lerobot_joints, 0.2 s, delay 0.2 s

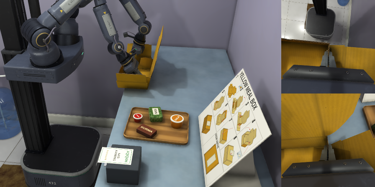R joints -47 71 -42 110 -9 -20 -139, 541 -81 857, 63 1 -78, 2 -100 0, 2. L joints -19 61 -23 88 3 57 5, 442 149 853, -36 -1 -93, -2 100 0, 2. Torso joints 577. Base. Camera 667 -1394 1593, -9 84 -53, 99 11 2
{"right_j1.pos": -47.3, "right_j2.pos": 71.3, "right_j3.pos": -42.5, "right_j4.pos": 110.5, "right_j5.pos": -9.2, "right_j6.pos": -20.3, "right_j7.pos": -139.2, "right_grip.pos": 2, "left_j1.pos": -18.6, "left_j2.pos": 60.8, "left_j3.pos": -23.2, "left_j4.pos": 88.0, "left_j5.pos": 3.4, "left_j6.pos": 56.5, "left_j7.pos": 5.3, "left_grip.pos": 2, "t1.pos": 577.3, "forward.pos": 0.0, "left.pos": 0.0, "turn_left.pos": 0.0}

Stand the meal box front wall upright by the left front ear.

{"right_j1.pos": -53.1, "right_j2.pos": 80.2, "right_j3.pos": -46.2, "right_j4.pos": 114.6, "right_j5.pos": 1.5, "right_j6.pos": -33.7, "right_j7.pos": -138.8, "right_grip.pos": 0, "left_j1.pos": -18.5, "left_j2.pos": 60.6, "left_j3.pos": -23.1, "left_j4.pos": 88.3, "left_j5.pos": 3.5, "left_j6.pos": 56.1, "left_j7.pos": 5.1, "left_grip.pos": 0, "t1.pos": 577.0, "forward.pos": 0.2, "left.pos": 0.0, "turn_left.pos": 0.0}
